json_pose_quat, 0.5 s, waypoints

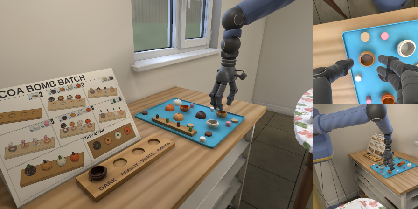R 682 -295 76, -1 0 -100, 0 100 0, 56, tips 0 -40 177, 15 38 178, -15 39 178. Base. Camera 173 449 415, 76 -54 -37, -58 -81 -1
{"arm": {"position": [0.682, -0.295, 0.076], "rotation": [0.003, -0.001, -1.000, 0.000], "gripper": 0.056, "thumb": [0.000, -0.040, 0.177], "index": [0.015, 0.038, 0.178], "middle": [-0.015, 0.039, 0.178]}, "base": [0.000, 0.000, 0.000]}

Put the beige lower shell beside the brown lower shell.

{"arm": {"position": [0.682, -0.294, 0.069], "rotation": [0.002, -0.002, -1.000, 0.003], "thumb": [0.000, -0.039, 0.177]}, "base": [0.000, 0.000, -0.001]}
